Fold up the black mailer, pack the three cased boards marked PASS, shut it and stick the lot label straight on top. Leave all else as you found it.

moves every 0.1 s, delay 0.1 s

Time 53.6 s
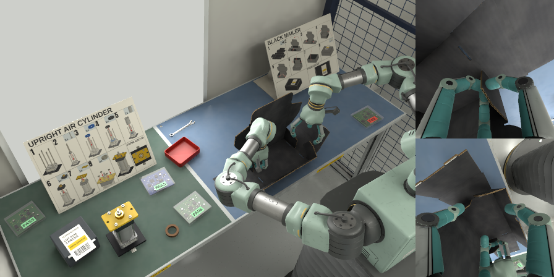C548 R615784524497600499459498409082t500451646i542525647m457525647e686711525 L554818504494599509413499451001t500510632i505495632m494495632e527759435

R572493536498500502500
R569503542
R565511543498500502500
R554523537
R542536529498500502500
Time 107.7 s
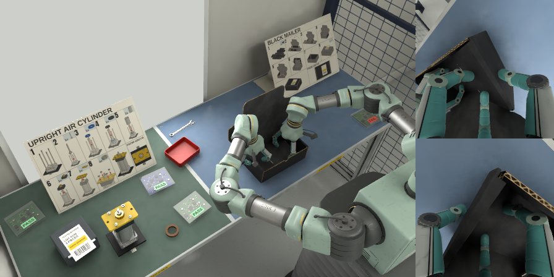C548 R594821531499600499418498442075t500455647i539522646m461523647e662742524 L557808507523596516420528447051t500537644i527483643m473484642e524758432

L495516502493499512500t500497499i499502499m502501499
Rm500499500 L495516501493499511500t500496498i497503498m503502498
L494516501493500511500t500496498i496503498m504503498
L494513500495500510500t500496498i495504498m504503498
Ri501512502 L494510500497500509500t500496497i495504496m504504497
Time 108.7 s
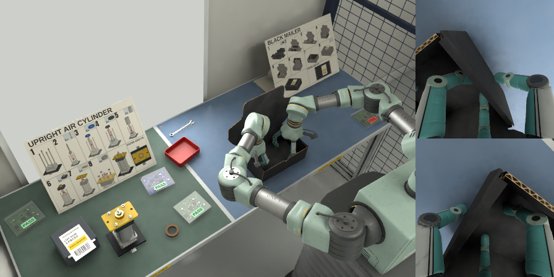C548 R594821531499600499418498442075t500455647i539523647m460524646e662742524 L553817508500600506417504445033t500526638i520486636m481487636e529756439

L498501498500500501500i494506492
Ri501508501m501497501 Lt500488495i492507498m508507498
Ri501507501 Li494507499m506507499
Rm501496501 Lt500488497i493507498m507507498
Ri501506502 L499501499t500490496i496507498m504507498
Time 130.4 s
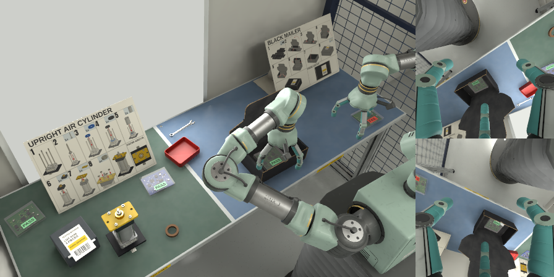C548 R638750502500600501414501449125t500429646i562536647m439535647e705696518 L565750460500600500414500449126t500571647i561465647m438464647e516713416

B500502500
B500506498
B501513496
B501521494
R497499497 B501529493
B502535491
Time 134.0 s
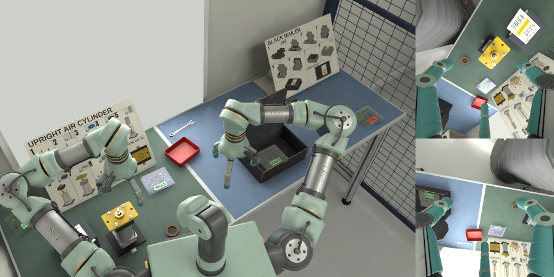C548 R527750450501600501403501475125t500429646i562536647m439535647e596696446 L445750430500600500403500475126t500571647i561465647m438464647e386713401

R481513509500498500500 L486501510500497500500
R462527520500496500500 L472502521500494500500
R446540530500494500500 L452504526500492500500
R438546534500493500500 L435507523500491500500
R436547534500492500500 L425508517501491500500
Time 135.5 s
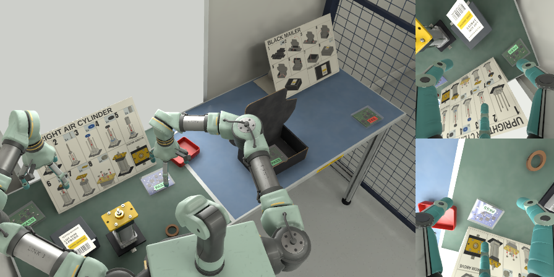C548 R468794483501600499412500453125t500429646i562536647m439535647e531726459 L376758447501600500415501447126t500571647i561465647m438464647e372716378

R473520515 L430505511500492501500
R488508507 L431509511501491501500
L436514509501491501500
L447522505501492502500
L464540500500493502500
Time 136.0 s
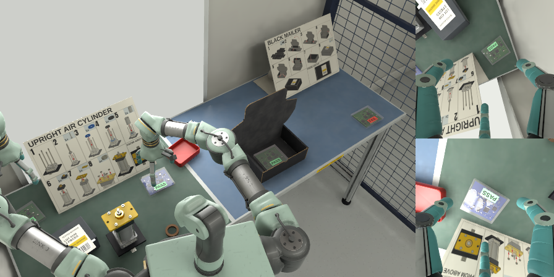C548 R459801488500600500414500449125t500429646i562536647m439535647e521732455 L349762451502600500421501438126t500571647i561465647m438464647e377717388

L479557495500495502500
L491571492500495501500
L496577490501495500500
L499578489501495500500
L501571489501495500500
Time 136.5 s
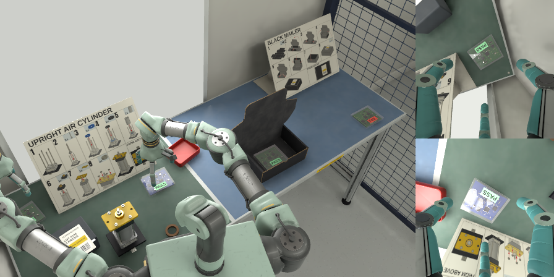C548 R459801488500600500414500449125t500429646i562536647m439535647e521732455 L341785449500600500426500433126t500571647i561465647m438464647e373731386

L502550492
hold
hold
hold
hold
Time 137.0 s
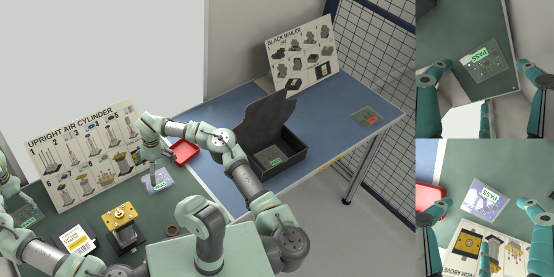C548 R459801489500600500414500449125t500429646i562536647m439535647e521731455 L341801447500600500429500430126t500571647i561465647m438464647e372738383

hold
hold
hold
R503499499 L503498499
L503497499
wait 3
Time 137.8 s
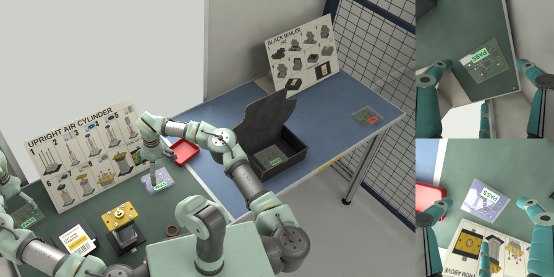C548 R459801489500600500414500449125t500429646i562536647m439535647e521732455 L341801447500600500429501430126t500571647i561465647m438464647e372738383

R501516498t500501500i499499500 L502515498t500499500i499500500
R501532498 L502531497499500501500t500496501i497502501m503502501
R501544498 L503543497t500492501i491505501m508505501
R501544499 L503544498t500498500i498501500m502501500
R501540499 L502540498t500503499i502499499m498499499
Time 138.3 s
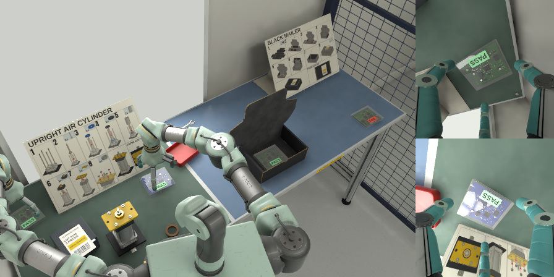C548 R459814489500600500414500449124t500430646i561535647m439535647e520739455 L341814447500600499429499430115t500566647i556468648m443467648e373744384

R502534498 L502534498i505497499
R502523498 L502523498
hold
hold
Rt500504500i496498500m503498500 Lt500493500i497502500m503502500
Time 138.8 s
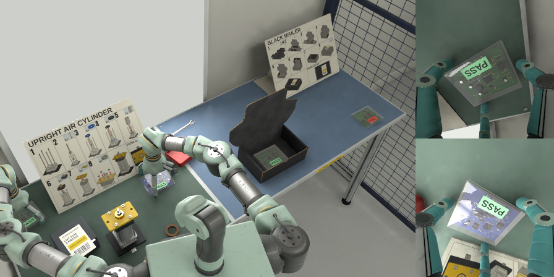C548 R459821489500600500414500449124t500430646i561535647m439535647e518745454 L341821447500600499429499430123t500570646i560465647m440465647e374749385

Rt500511500i489494500m510494500 Lt500492500i490506500m510506500
Rt500511500m510494500 Lt500494500
Rt500501501i496498501m503498501 Li496502500m504502500
Rt500504502i491495502m509495502 Lt500500501i497501501m504501501
Rt500510501i483491501m516491501 Lt500494501i489505501m511505501
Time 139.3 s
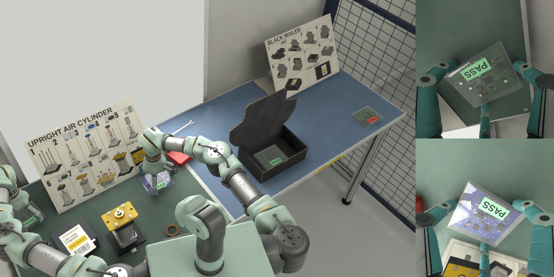C548 R459821489500600500414500449110t500437648i555531647m445531647e518745454 L341821447500600499429499430112t500564647i556469647m445469647e374749385

Rt500512501i483490501m517491501 Lt500488501i482510500m518510500
Rt500511500 Lt500487501i481510500m519510500
hold
Ri483492500 Li481509500
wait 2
R502480498 L502481499
R503462497500501501500 L502462499501501500500
R512446488500503501500 L502441499501502500500
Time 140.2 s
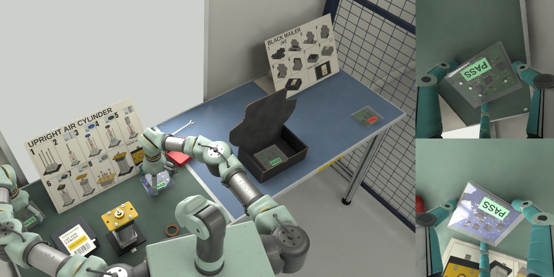C548 R459818489500600500414500449108t500438647i554531647m445531647e519742454 L341818447500600499429499430109t500563647i554470647m446470647e373747384

R523443476500507501500 L502429498501503500500
R536450463500510500500m517493500 L503424498500505500500
R544459454500513500500 L503422498500507500500
R551465447499515500500 L503421499499508500500
R554468443499516500500 L502418499500509500500
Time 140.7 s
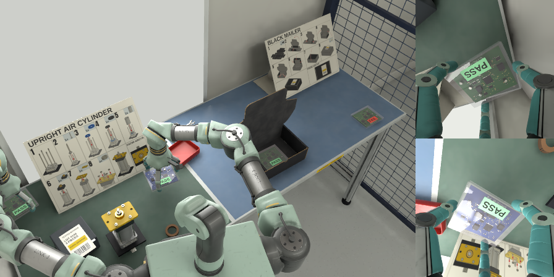C548 R470800476499600501408500461108t500438647i554531647m445531647e539727461 L341791447500600500424500435109t500563647i554470647m446470647e371733382

R546474452499513500500 L504419499500510500500
R530483468 L508421499500510500500
L524436499500509500500
L543455500499509500500
L562475501499508500500
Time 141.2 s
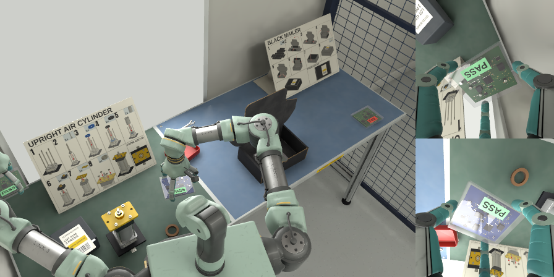C548 R482793464499600500404499471108t500438647i554531647m445531647e552723463 L346764447500600500416500445109t500563647i554470647m446470647e374718383

L574488500499508500500
L582494500500508500500
L585497499500508500500
R502498499 L586499500500508499500
L586499501500508499500
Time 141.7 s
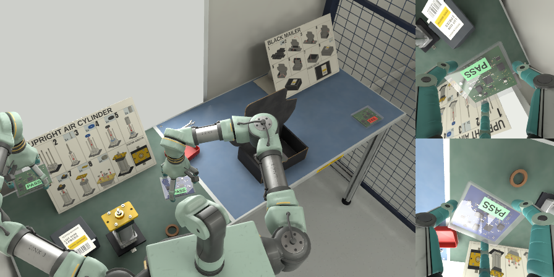C548 R482793464500600500404500471108t500438647i554531647m445531647e552723463 L372761448499600500411499453109t500563647i554470647m446470647e372718379

L586500501500508499500
L586499501500508499500t500489500m519508500
L586499500500508499500
Rm518493500 L586499500500508499500
L585500500500508499500
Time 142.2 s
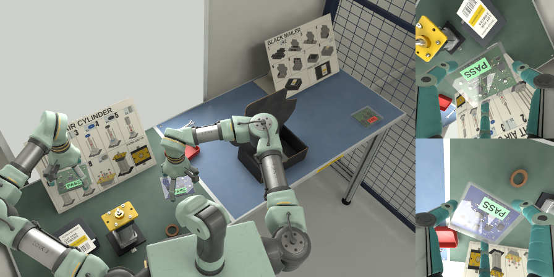C548 R482793464500600500404500471108t500438647i554531647m445531647e552722463 L408761449499600500407499464108t500562647i554470647m446469647e376719388

L582502500500508499500
L564502500500506499500
L540501499
hold
L506499499500501500500i480508500m519509500
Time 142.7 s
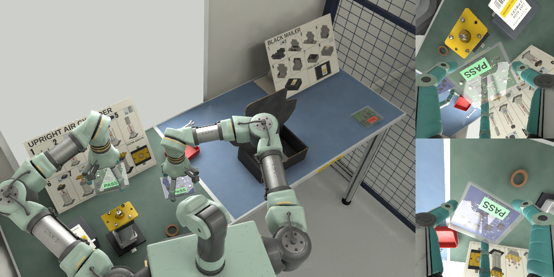C548 R482793464500600500404499471108t500438647i554531647m446532647e551722463 L430762449500600500404500471108t500562647i554470647m446469647e383720399

hold
hold
hold
B500498501
B500492502
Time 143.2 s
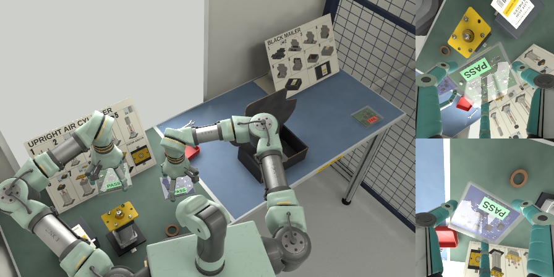C548 R482793464500600500404500471108t500438647i554531647m446532647e551722463 L430762449500600500404500471108t500562647i554469647m446469647e384720400

Rt500509500i482493500 B500483505
B499475507
B499467509
B499460511
B499452513
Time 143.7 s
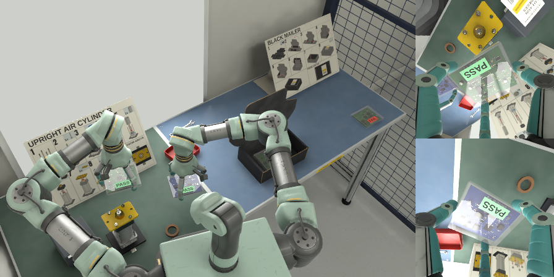C548 R492793467500600500405500469108t500438647i554531647m446531647e562722467 L441762450500600500405500469108t500562647i554469647m446469647e396719400

B499446515
B499440516
L502498499 B500436518
B499432519
B499428520
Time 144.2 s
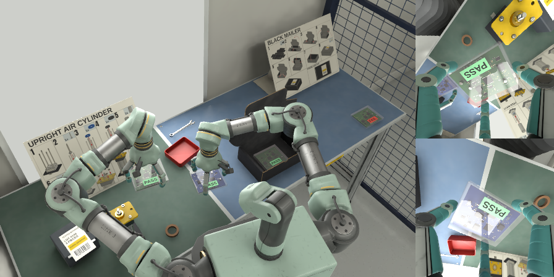C548 R514793473500600500407500463108t500438647i554531647m446531647e584722478 L464762454500600500407500463108t500562647i554469647m446469647e422719401

B499425521
B500423521
B499423521
B499423521
B499424522
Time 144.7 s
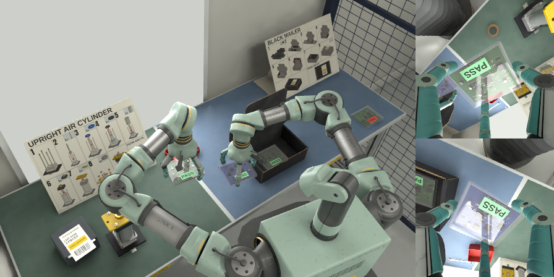C548 R542793483500600500410499456108t500438647i554531647m446531647e611722493 L494762460500600500410499457108t500562647i554469647m446469647e456720404

B500426521
Lt500490500m520508500 B499429520
B499432519
B499437518
B500442516
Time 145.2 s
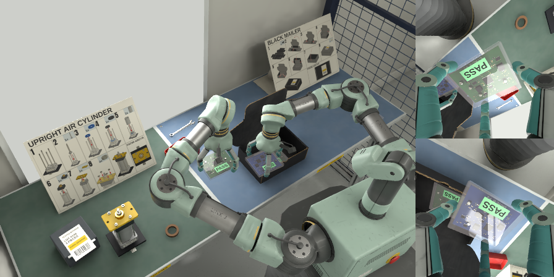C548 R567793494499600500413499450108t500438647i554531647m446531647e635722509 L521762468499600500413499450108t500562647i554469647m446469647e486720409

B499449514
B499455512
B499462510
B500469508
B500478507
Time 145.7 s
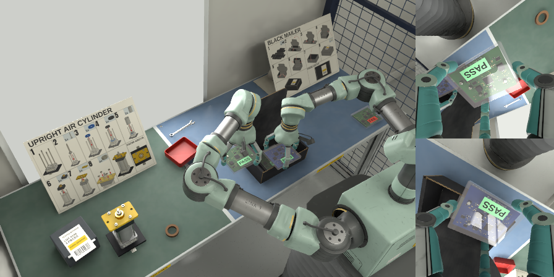C548 R583793502499600500415499447108t500438647i554531647m446531647e650722519 L537762474499600500415499447108t500562647i554469647m446469647e505720413

B500486504
Ri481494501m518494501
hold
hold
R493501512 L500525498 B500500500
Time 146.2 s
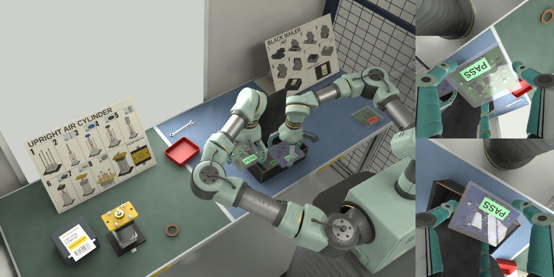C548 R584793503500600500416500446109t500439647i554532648m445532647e652722521 L539762474500600500416500446108t500562647i554469647m446469647e508720414

R487504526 L503551500
R481508538 L504575500
R478509540 L504580500
R483506529 L502560499
R491502516501500500500 L502535498501500499500
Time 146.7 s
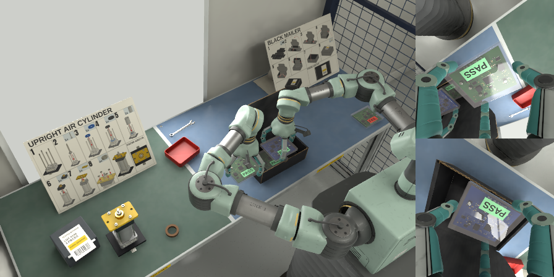C548 R578796515500600499416499446109t500439647i554532648m445532647e647725519 L540786475500600499416499446108t500562647i554469647m446469647e506735414

hold
hold
hold
hold
hold
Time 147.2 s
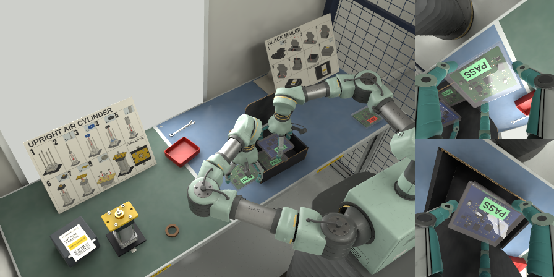C548 R577796517500600500416500446109t500439647i554532648m445532647e647725519 L540790475500600500416501446108t500562647i554469647m446469647e506738413

hold
L501498500
L501498500
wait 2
R500519504 L501499500
R498539508
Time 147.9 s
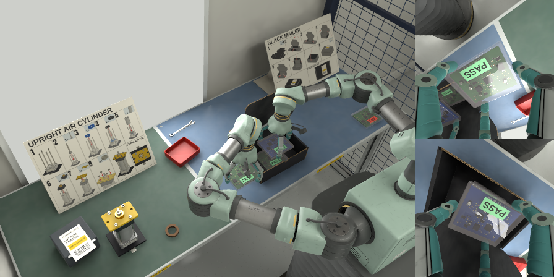C548 R577796517500600500416500446109t500439647i554532648m445532647e647725519 L540790475501600500416501446108t500562647i554469647m446469647e506738413

R499551507i482492500m520493501
R500549505
R501539502
R501530500
R501518499
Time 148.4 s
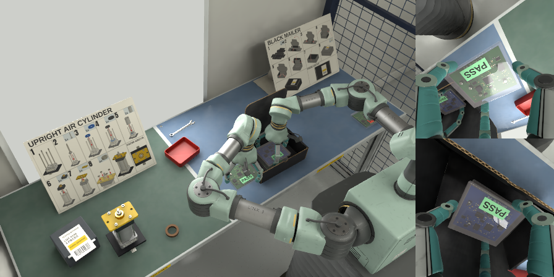C548 R576814519500600500416500446109t500439647i554531648m446532648e644737519 L540790475501600500416501446108t500562647i554469647m446469647e506738413

Rt500506501i486495501m514495501
Rt500502500i495498500m505498500
R502500499t500499500i501500500m499500500
Rt500498500i502501500m498501500
Rt500497500i502502500m497502500
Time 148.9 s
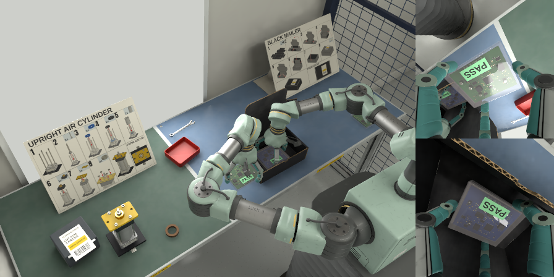C548 R576817519500600500416500446112t500437647i556532647m444533647e644739519 L540790475500600500416501446108t500562647i554469647m446469647e506738413

Rt500496500i503502500m497502500
Rt500494500i503502500m496503500
Rm497501500
Ri502501499m499500499
Rt500499499 Li479508500m521508500
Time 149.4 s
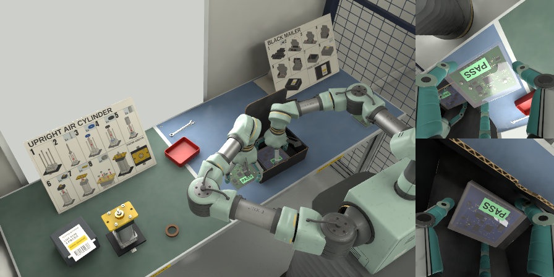C548 R576817519500600500416500446122t500431647i560535647m440535647e644739519 L540790475501600500416501446108t500562647i554469647m446469647e506738413

Rm500500499
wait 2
R501477500 L516501516
R503457500 L530503533
R510441502 L544506548500500501500
R522441505 L549507554
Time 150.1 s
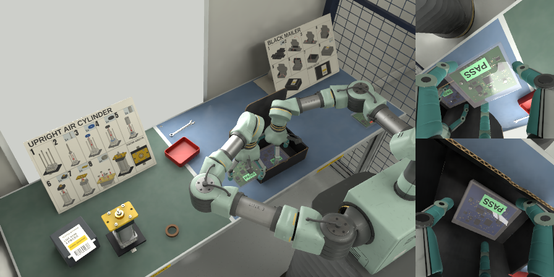C548 R577806519500600500416500446123t500430646i560535646m440535647e646733519 L548791484500600500416500446108t500562647i554469647m446469647e510739422

R542453511 L551507555
R560467515 L550507554
R574479518 L550507554
R580485520 L550507554
R582487520 L550507555
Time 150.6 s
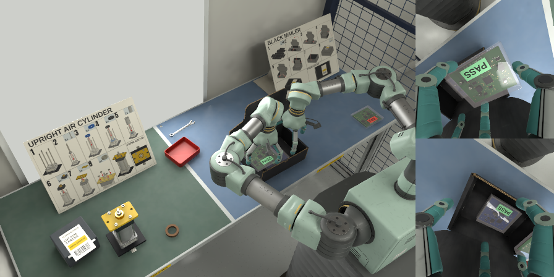C548 R597795525499600500416500446123t500430646i560535646m440535647e667723526 L564794503500600500416500446108t500562647i554469647m446469647e526740445

R583488521 L548507552
R582488520 L535505537
R578489519 L520502521
R557491513
R533494506
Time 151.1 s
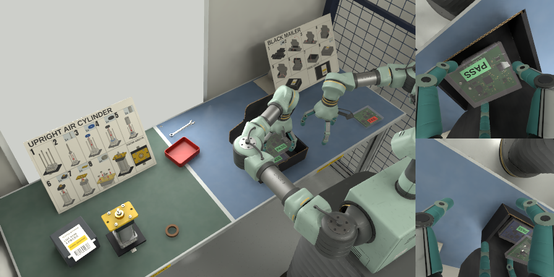C548 R628791533499600500416499446123t500430646i560535646m440535647e697721526 L577797518499600500416499446108t500562647i554469647m446469647e541741457

hold
L499499498500499500500
hold
hold
hold
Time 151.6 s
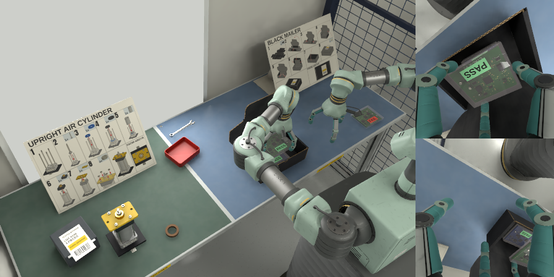C548 R631791534500600500416500446123t500430646i560535646m440535647e700720526 L577797518499600500416499446108t500562647i554469647m446469647e541741457

hold
R499498498
R498498498 L499498497
hold
hold
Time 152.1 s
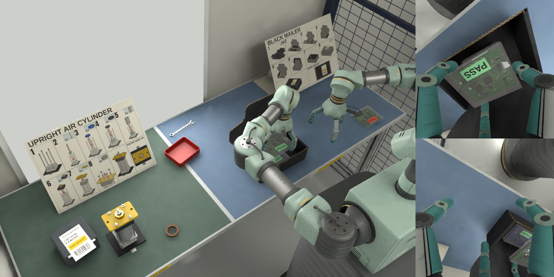C548 R631791534500600500416500446123t500430646i560535646m440535647e700720526 L577797518499600500416499446108t500562647i554469647m446469647e541741457

hold
hold
L498516502
L496532504500501499500
L496542504
L497539503
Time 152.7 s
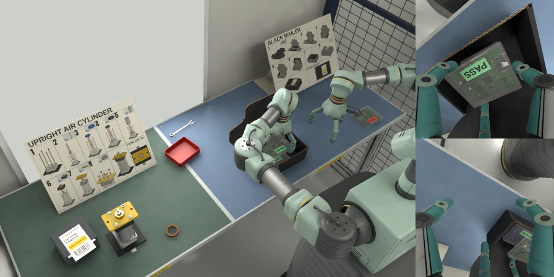C548 R631791534500600500416500446123t500430646i560535646m440535647e700720526 L576805519500600499416500446108t500562647i554469647m446469647e541745457

L499531501501500500500
L500524499
L500515498
Lt500493500i484506501m516506501
Lt500498500i495502501m505502501
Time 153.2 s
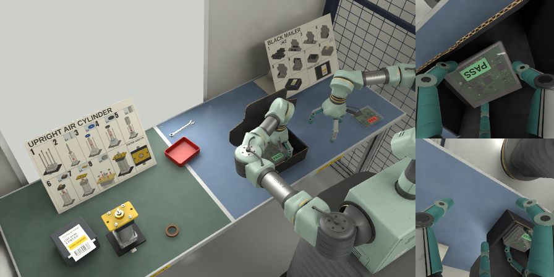C548 R631791534500600500416500446123t500430646i560535646m440535647e700720526 L576813519500600500416500446109t500562647i554469647m446469647e542752457

Lt500501500i501500500m499500500
Lt500502500i502499500m498499500
Lt500503500i502499500m498499500
Lt500504500i503498500m497498500
Lt500506500i504497500m496497500
hold
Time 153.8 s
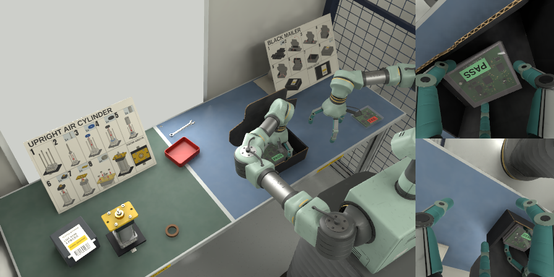C548 R631791534500600500416500446123t500430646i560535646m440535647e700720526 L576814519500600500416500446119t500568647i559467647m441467647e542752457

hold
hold
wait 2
R494494502500487502500t500505500i496498500m504498500 L500476499
R489489505501474505500t500513500i489494500m510494500 L499454498501500499500t500494500i497501500m503502500
R485484508501463507500i489494500m511494500 L496439497504502497500t500486500i490505500m510505500
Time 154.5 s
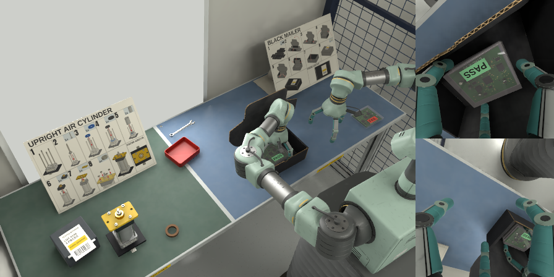C548 R630790534499600500419499442119t500433646i558534646m442534647e700720526 L576811519500600500416500446124t500570647i560465647m440465647e542749457

R484482508502458509500t500508500i489494500m510494500 L492440493507504494500m510505500
R483481508503457509500t500504500i489494500m510494500e498493499 L486447491510506492500i490506500m510505500
R483482509505457509500t500503500i489494500m510494500e498493499 L483452489512507490500t500497500i491506500m510506500
R483482509506457509500t500505500i490494497m510494498 L481457489514508490500t500498500i490506500m510506500
R483482509507457509500t500508500i490494492m510494494 L481460489515508490500t500496500i490506500m510506500
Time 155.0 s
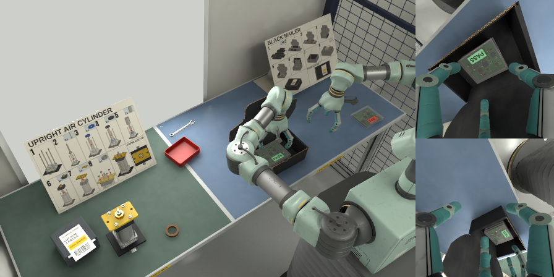C548 R623783538487599500467495406082t500446646i540523646m459524646e700717525 L572789517510599512413515453090t500556647i545474647m455474647e530741449

R483482509508457510500t500509500i489493488m510494490 L481462489515508490500t500493500i490506496m510506495
R483482509509457510500t500511496i489494489m511493488 L482463488515508491500t500491500i490506492m510506491
R482482510510458509500t500512492i490494494m510494492 L482463488515508491500t500492500i489506488m511506487
R481481511511458509500t500512489i491495497m510494496 L482463488516508491500t500489493i490506489m510506490
R480481511512458509500t500513490i495497499m509495499 L482463489516508491500t500488489i491505493m509506494e480510472
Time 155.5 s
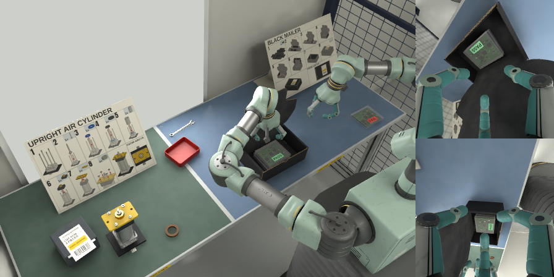C548 R616777543474597500523506403045t500463639i523514633m475514633e699716525 L565774514524592530412534467056t500544646i528484635m472484635e519741437

R479482511513458509500i495497499m505497499 L482464489516507491500t500488487i491505497m509505498e481511471
R478484512514459509500t500507497i497498500m504498500 L481464490516507492500t500489491i495503499m505503499
R477485513515459510500t500505499m502499500 L481466491517506492500t500492496i495503500m505502500
R476485514516459510500t500505500 L479469495516506493500t500494499i497502500
R475485514517460510500t500504500 L477473499515506493500t500495500m502501500
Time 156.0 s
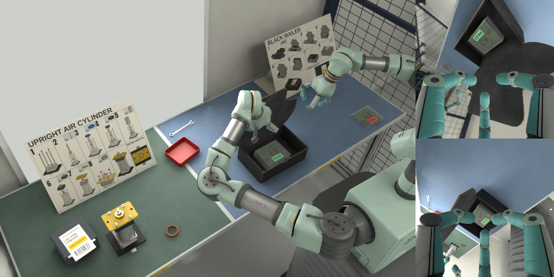C548 R607771548463593500568527431029t500475633i519511633m482510633e696717525 L558761511537581546414549484032t500527633i520489633m481489633e512745426

R474485515518460509500t500503499i498499499m502499499 L473479505513505494500t500495500
R473485516519461509500t500505498i495497497m505497497 L470483510512504495500t500496500
R472485517520461510500t500502500i500499500m500501500 L468488514511503496500t500496499i498501499m502502499
R473486515520463509500t500500501i501501501m498501501 L466490516511503496500t500495498i495503497m505504497
R481489511515473507500t500499501 L465491517511503496500t500499499i498501499m502501499
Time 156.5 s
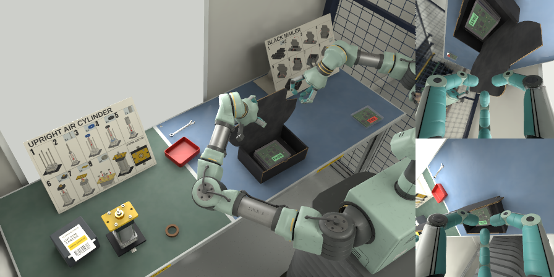C548 R596765554452588499586548482023t500480632i517509632m483510632e689718526 L547755515546570556417556498023t500520632i517490632m483491632e510747421

R489493505 L467492517511503496500t500501501i501499501m499499501
L476494512m497498502
L487496507
hold
hold
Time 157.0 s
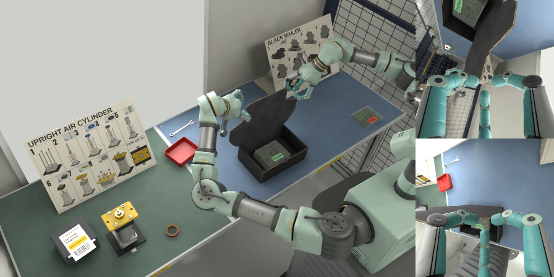C548 R593764556449586499586551498025t500479632i518511633m482510633e687719526 L538753520550562560419559505025t500521633i518490632m482490633e510748422

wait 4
R501499499 L502499499
hold
hold
hold
R501499499 L511507508499501499500
L521515516498501498500
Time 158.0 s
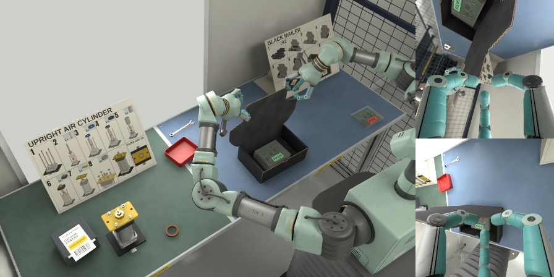C548 R593764556449586499586551498025t500479632i518511633m482510633e687719527 L539753521550562560419559505026t500521633i518490632m482490633e510748422

L530523522
L532524522500501501500
L524517516507509509500
L515508509516519519500
L509499499527529531500
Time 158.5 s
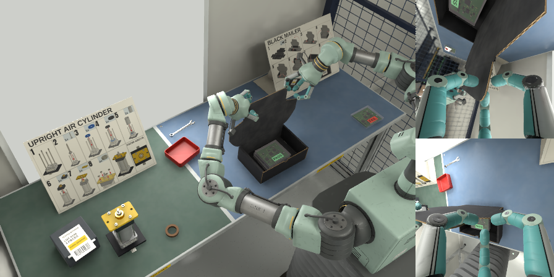C548 R593764556449586499586551498025t500479632i518511633m482510633e687719527 L549761528551563559416550519026t500521633i518490632m482490633e515752429

L509496491534535540500
L513497483534534541500
L516499479531530539500
L519503476528526536500
L519508475526523535500m501498500
